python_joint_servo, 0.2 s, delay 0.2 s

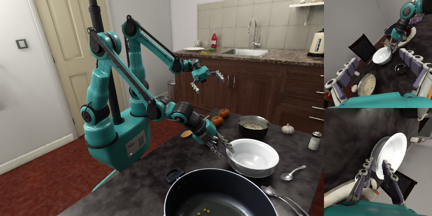R joints -4 26 138 22 53 59, 656 -58 844, 58 34 -74, 66 33 67, 28. L joints 27 1 133 77 74 74, 513 155 1036, 67 -71 -21, -73 -60 -33, 116. Torso joints 14. Camera 804 -706 1354, -51 75 -42, 84 53 -8
right.servo_j([-0.068, 0.462, 2.405, 0.386, 0.925, 1.028])
right.gripper.move(0.028)
left.servo_j([0.470, 0.019, 2.321, 1.351, 1.285, 1.286])
left.gripper.move(0.116)
torso.move(0.014)

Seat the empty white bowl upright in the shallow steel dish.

right.servo_j([-0.013, 0.209, 2.230, 0.424, 0.946, 0.965])
left.servo_j([0.469, 0.021, 2.322, 1.350, 1.284, 1.287])
